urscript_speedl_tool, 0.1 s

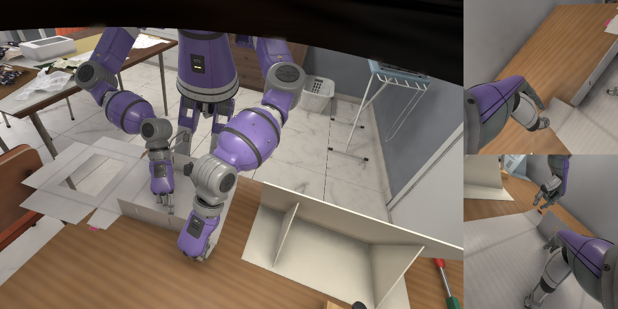R -129 596 447, 9 100 2, 14 1 -99, 73, tips 14 -13 122, 15 107 123, 6 43 75, -10 40 66. L -23 552 280, 23 95 20, 51 -29 81, 11, tips 15 -26 125, 16 -60 124, 6 -44 74, -10 -40 66. Base. Camera 607, 6 66 75, 100 -10 0

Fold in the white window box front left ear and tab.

speedl(in_tool([0.000, 0.000, 0.000, 0.00, 0.00, 0.00]), a=5) # right
rq_move(99) # right
set_thumb([0.000, 0.000, 0.000]) # right
set_index([0.000, 0.000, 0.000]) # right
set_middle([0.000, 0.000, 0.000]) # right
set_ring([0.000, 0.000, 0.000]) # right
speedl(in_tool([0.006, -0.033, 0.063, -0.25, -0.01, -0.01]), a=5) # left
rq_move(220) # left
set_thumb([0.000, 0.000, 0.000]) # left
set_index([-0.004, -0.033, 0.007]) # left
set_middle([0.000, 0.000, 0.000]) # left
set_ring([0.000, 0.000, 0.000]) # left
set_base([0.000, 0.000, 0.00])
